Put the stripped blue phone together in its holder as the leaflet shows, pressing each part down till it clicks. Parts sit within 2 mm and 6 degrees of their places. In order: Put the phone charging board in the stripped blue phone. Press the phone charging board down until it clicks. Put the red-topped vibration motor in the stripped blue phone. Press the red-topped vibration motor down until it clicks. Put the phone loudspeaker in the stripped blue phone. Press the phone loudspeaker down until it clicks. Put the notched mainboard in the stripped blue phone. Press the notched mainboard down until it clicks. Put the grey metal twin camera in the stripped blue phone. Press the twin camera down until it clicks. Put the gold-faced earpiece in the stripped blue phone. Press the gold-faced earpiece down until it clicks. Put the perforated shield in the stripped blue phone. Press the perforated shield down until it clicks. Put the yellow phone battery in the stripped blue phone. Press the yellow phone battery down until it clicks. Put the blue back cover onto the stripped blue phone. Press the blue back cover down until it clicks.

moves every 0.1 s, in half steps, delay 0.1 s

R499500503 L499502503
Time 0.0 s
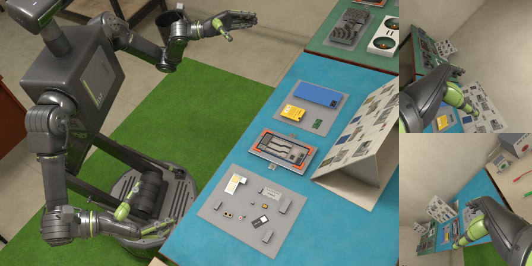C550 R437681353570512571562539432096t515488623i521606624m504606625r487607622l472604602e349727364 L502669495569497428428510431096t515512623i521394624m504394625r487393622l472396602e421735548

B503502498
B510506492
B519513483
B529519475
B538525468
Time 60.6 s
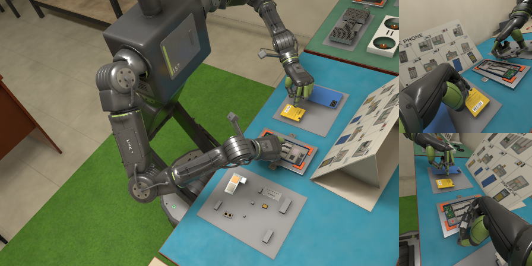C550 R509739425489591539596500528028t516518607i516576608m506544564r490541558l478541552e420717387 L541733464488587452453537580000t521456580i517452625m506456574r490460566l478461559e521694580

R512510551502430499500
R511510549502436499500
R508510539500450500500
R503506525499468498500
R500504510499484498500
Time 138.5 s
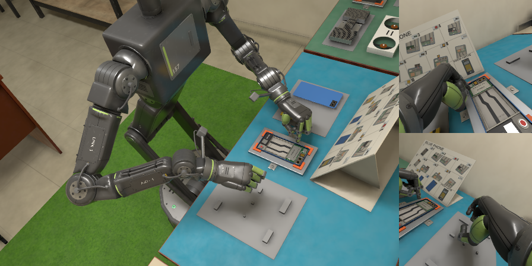C550 R497724389545587518586463464016t517525606i517568607m507543574r490540566l479539560e379701380 L537737428504587451430537561000t521456580i517453624m506456574r490460566l478461559e504730539

L506494515
L512484531500502500500
L521470554500506500500i500501500
L531462574500508500500i500502500
L535462586500508500500i500501500
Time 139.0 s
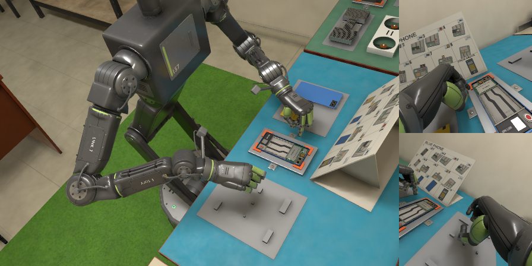C550 R497724389545587518586463464016t517525606i517568607m507543574r490540566l479539560e379701380 L540733435503587451431537562000t521456580i517452624m506456574r490460566l478461559e507727545

L538464594500508500500i500499500
L538470594500510500500e540412607
L536478588500508500500e531404601
L528488566500506500500i500498501
L517494544i500498501
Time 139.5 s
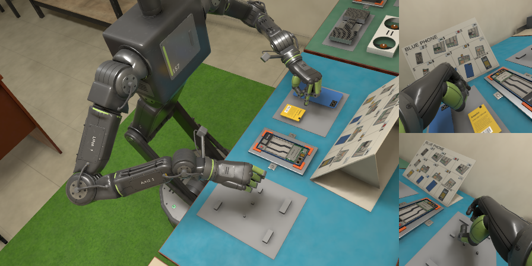C550 R497724389545587518586463464016t517525606i517568607m507543574r490540566l479539560e379701380 L549724458499587451436537567000t521457580i518454624m506456574r490460566l478461559e517707571

L508500521500502500500
Li499499500
hold
hold
hold
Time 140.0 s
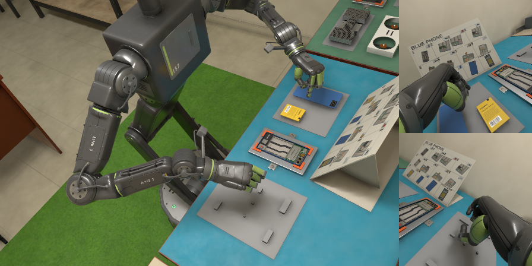C550 R497724389545587518586463464016t517525606i517568607m507543574r490540566l479539560e379701380 L552723464498587451438537569000t521456580i517453624m506456574r490460566l478461559e518700578

Li500501500
hold
Li500500501
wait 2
Lt499499502i499496501
Lt499501518i498482504
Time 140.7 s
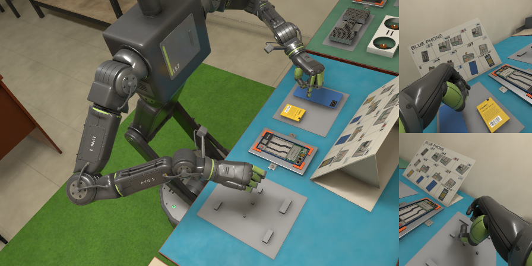C550 R497724389545587518586463464016t517525606i517568607m507543574r490540566l479539560e379701380 L552723464498587451438537569000t521456580i517453624m506456574r490460566l478461559e518700578

Lt496519538i497461504
Lt495542541i498449500
Lt496553525i500457496l501500500
Lt498538507
Lt499521498
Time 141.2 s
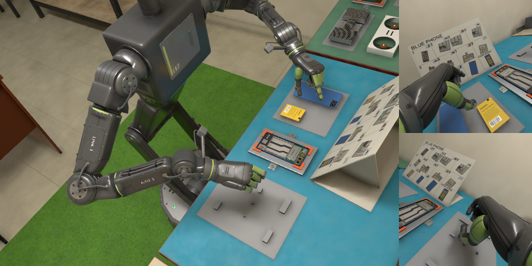C550 R497724389545587518586463464016t517525606i517568607m507543574r490540566l479539560e379701380 L552723464498587451438537569056t516500625i515400626m506456574r490460566l478461559e518700578

hold
hold
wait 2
L496506501501510502500t500488501i500512501
L493508500505522504500
L492510499506534505500t500486500i500513499
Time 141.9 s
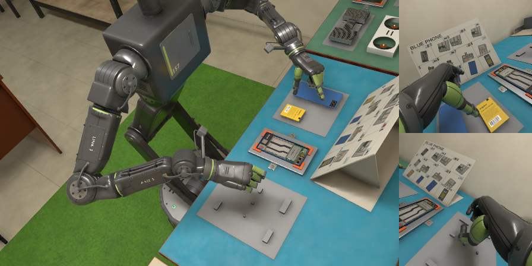C550 R497724389545587518586463464016t517525606i517568607m507543574r490540566l479539560e379701380 L551724464497587451439537570068t515510624i515398625m506456574r490460566l479461559e519698578

L493514500509542509500t500490495i499509493
L492516503511548509500t500493496e540468481
L490518503514554509500t500492496i500505498e530504463
L482522498516562508500t500501501i500499500
L479522495516568506500t499499497i500500499
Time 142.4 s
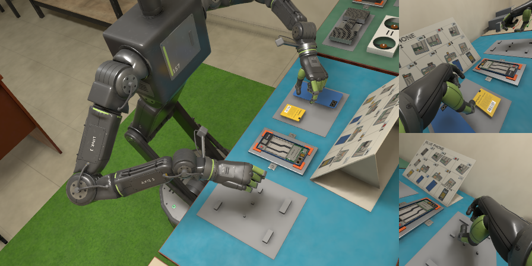C550 R498724389545587518586463464016t517525606i517568607m507543574r490540566l479539560e379701380 L549728465474590466469525592042t515492620i515415619m506456574r490460566l479461559e530689574

L478524496518568504500t500487497i501513497m500500498r500500499l500499499
L479526498518566502500t500499497i500500498m500501500r499500500l500499500
L477530499520566500500m500500501
L476530498519564499500t500507499m500500501r500500501l500500501
L480526500515556497500
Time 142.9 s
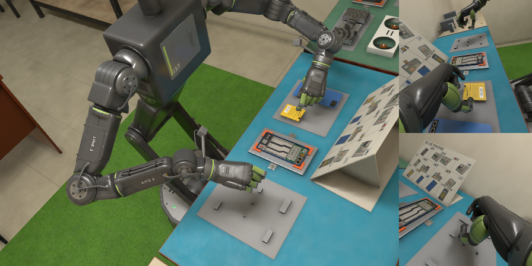C550 R498724389545587518586463464016t517525606i517568607m507543574r490540566l479539560e379701380 L543734465461592503529509595036t515489618i515418618m506457574r490460566l478461559e538697552

L486520501512542496500
L491514501508524497500
L494508502503510498500
hold
L500500503500500500500
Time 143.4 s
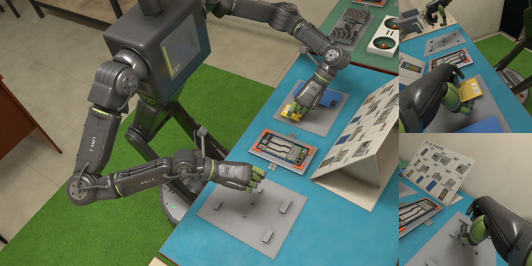C550 R497724389545587518586463464016t517525606i517568607m507543574r490540566l479539560e379701380 L540739465467591523558500581041t515492617i515415618m506456574r490460566l478461560e541698539

hold
hold
Rt501501501i500502501m500500501
Rt520512503i499515508m499500512r500499503
Rt541530498i500538509m497519540r499502524l500499510 L498502501
Rt547548485i503559498m497569549r495537552l494515536
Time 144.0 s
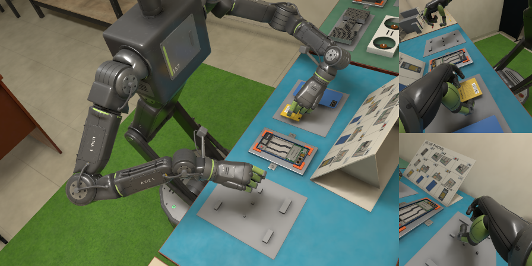C550 R497724389545587518586463464015t521527608i517572610m506543576r490540567l479539560e379701380 L540739465467591523558500581041t515492617i515415618m506456574r490460566l478461560e541698539

Rt529557471i509554486m498600522r493590538l484555541
Rt497555467i508533484m500591488r494597510l480579517
Rt489534478i507512491r497566484l484568491
Rt493513489i502502499l495534483
Rt499495504i496483514m500488509r500499500
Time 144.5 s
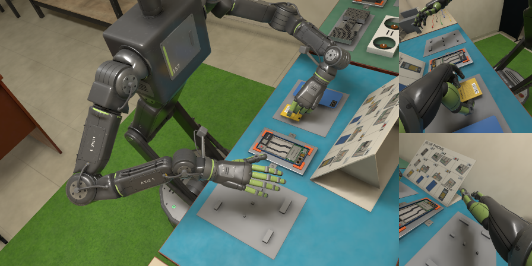C550 R497724389545587518586463464028t562600576i525638602m504649607r483635607l460611595e379701380 L540739465467591523558500581041t515492617i515415618m506456574r490460566l478461560e541698539

Rt497480512i491451526m500438522r501469515l502489508
Rt485466515i493424522m501401495r505420505l509446514
Rt472457505i497428508m502411459r507409466l516422488
Rt469461495i500454498m503453451r506437448l515436464
Rt478474495r503478461l511472461
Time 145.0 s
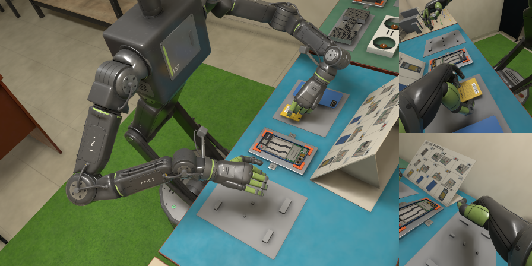C550 R497724389545587518586463464000t545572588i517568629m504555605r487561609l466567602e379701380 L540739465467591523558500581041t515492617i515415618m506456574r490460566l478461560e541698539

Rt488488496i500493498l505495481
Rt496497498i500498499m500500497r500500495l502499494
Rt498498499i500498499l501500496 L498504501
Rt498498499 L498510497
Rt498498498i500497499l500500498 L496518495498500501500
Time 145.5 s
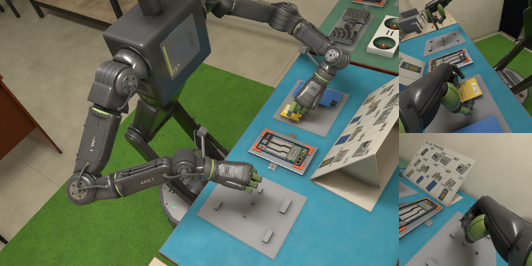C550 R497724389545587518586463464000t523546582i517549624m506544575r490540567l478539562e379701380 L540739465467591523558500581041t515492617i515415618m506456574r490460566l478461560e541698539

L496522495
L496522498
Ri500499500 L497518500
Ri500501500 L498512501
Ri500502501
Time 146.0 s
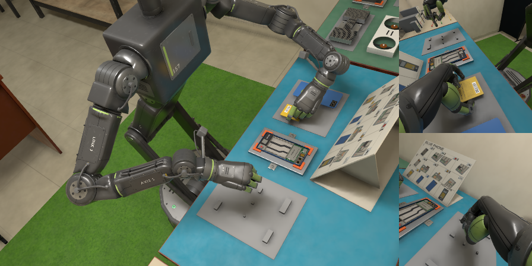C550 R497724389545587518586463464000t521544580i518546624m506544574r490540566l478539560e379701380 L539744464466591523558501581041t515492617i515415618m506456574r490460566l478461560e540700538

hold
Ri500502501
hold
hold
L500508503t500499498i500503496
L498512501t500495492i500505492
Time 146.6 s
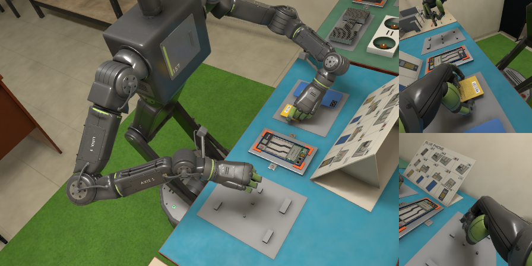C550 R497724389545587518586463464000t521544580i518548624m506544574r490540566l478539560e379701380 L539744464466591523558501581041t515492617i515415618m506456574r490460566l478461560e540700538

L498510501
Lt501495493i501504493
Lt500499503i500501502
Lt500497504i500503503m500500497r500500498l501500498
Lr500500497
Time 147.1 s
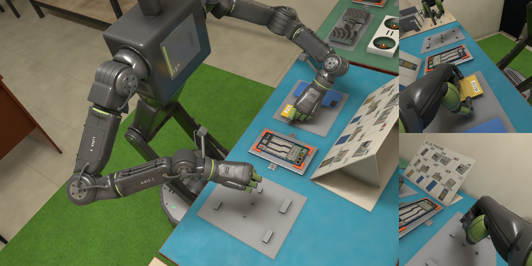C550 R497724389545587518586463464000t521544580i518548624m506544574r490540566l478539560e379701380 L539746464466591523558501581033t516486609i515420609m506456574r490460566l478461560e540701538

Lt500496498i501504498m500500497l501500497
Lm500500497r500500497
Lm500500497r500500497l500500498
Lm500500497l500500498
hold
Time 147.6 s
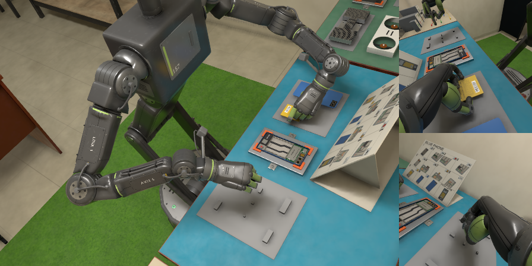C550 R497724389545587518586463464000t521544580i518548625m506544574r490540566l478539560e379701380 L539746464466591523558501581032t516486610i516421610m506456569r490460562l479461556e540701537

Lt499495500i500505499m500500497r500499498l500499498
Li500506499m500500497r500500497l500499498
L500502503
L500498503t500494499m500499498r499499497l500499498
L498492501
L498484497
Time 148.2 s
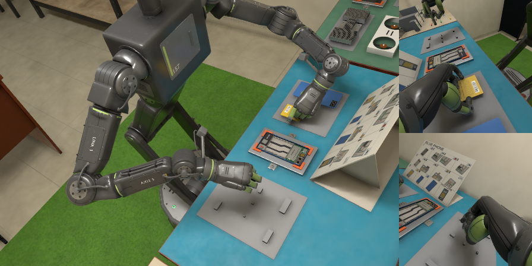C550 R497724389545587518586463464000t521544580i518548624m506544574r490540566l478539560e379701380 L539745464467591523558501581032t515486611i515421610m506456565r490460558l479460553e540700538

L490478483m500499498r500499499l500499499
L482474464
L470478441
L460484423
L455492414e501498426
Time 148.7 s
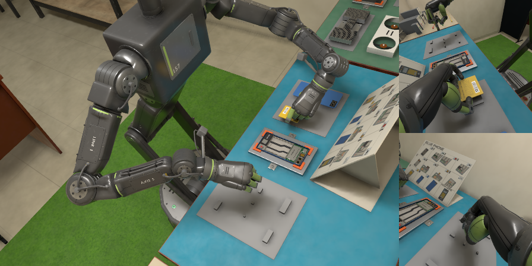C550 R497724389545587518586463464000t521544580i518548625m506544574r490540566l478539560e379701380 L536740457466591523558501581033t516486611i515421610m506455563r490458556l478458551e541700532

L455500414502500499500
L457506416
L457512423
L468512442
L479510461
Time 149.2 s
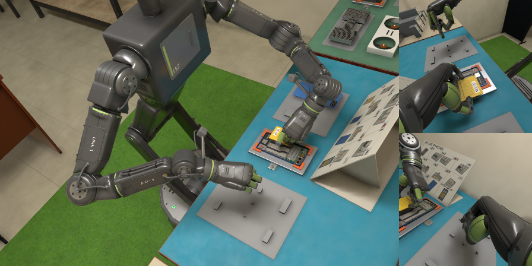C550 R497724389545587518586463464000t521544580i518548625m506544574r490540566l478539560e379701380 L524740434467591524558500581033t516486611i515421610m506455562r490458556l478458551e538701512

L490506483499500498500
hold
hold
hold
hold
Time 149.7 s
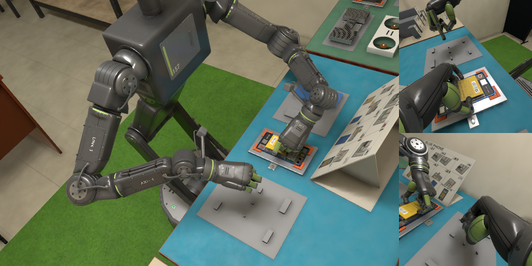C550 R497724389545587518586463464000t521544580i518548625m506544574r490540566l478539560e379701380 L521741428467591524559500581033t516486611i515421610m506455562r490458556l478458551e537701507

hold
hold
hold
L501500504
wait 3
L498506501
L497510500
